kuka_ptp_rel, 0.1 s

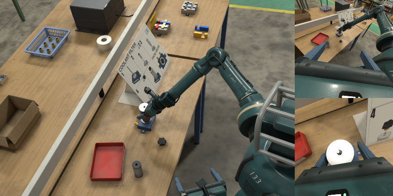R joints -56 122 21 98 -138 33 94, 560 -471 96, 65 -26 -71, -37 -93 1, 82. L joints 67 39 -13 134 -78 85 15, 318 82 435, 28 -85 -44, -96 -29 -3, 110. Torso joints 424. Base. Camera 355 577 1390, 11 -66 -75, -99 -6 -9

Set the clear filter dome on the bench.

R: PTP_REL {A1 0.06, A2 0.16, A3 0.23, A4 0.38, A5 0.06, A6 0.48, A7 0.24}
R: GRIP(69.0)
